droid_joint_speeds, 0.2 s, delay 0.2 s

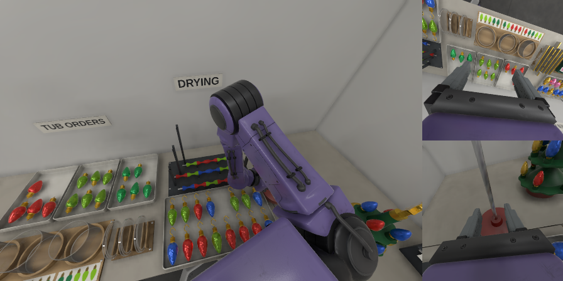R joints 124 -9 -6 131 -51 -63 19, 260 -442 127, -29 -86 -41, -95 32 0, 50. L joints 168 44 16 88 -9 -110 34, 475 401 424, 0 0 -100, 21 98 -1, 94. Torso joints 751. Base. Head -28 46. Camera 122 -37 708, 61 -33 -72, -47 -88 0

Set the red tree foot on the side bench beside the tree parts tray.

[-0.10, 0.06, -0.14, -0.03, -0.15, 0.10, 0.00, 0.46, 0.00, 0.00, 0.00, 0.00, 0.00, 0.00, 0.00, 0.00, 0.000, 0.000, 0.000, 0.00, 0.00, 0.00]
